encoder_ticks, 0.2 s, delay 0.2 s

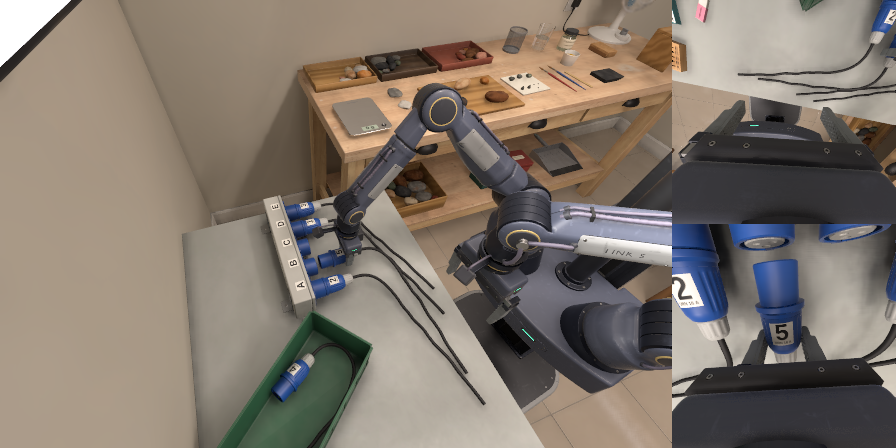R joints 27 40 5 94 -33 42 8, 467 -383 47, 0 0 -100, -13 -99 0, 45. L joints -48 30 -4 89 -13 76 49, 375 -43 315, 0 0 -100, 0 -100 0, 110. Torso joints 447. Camera 765 100 906, -30 -55 -78, -89 45 2
2354,2508,2101,3116,1673,2529,2137,45,1503,2386,2000,3055,1905,2916,2601,110,447

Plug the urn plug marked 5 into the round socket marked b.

2342,2524,2104,3088,1678,2544,2141,32,1503,2386,2001,3056,1905,2916,2601,110,447
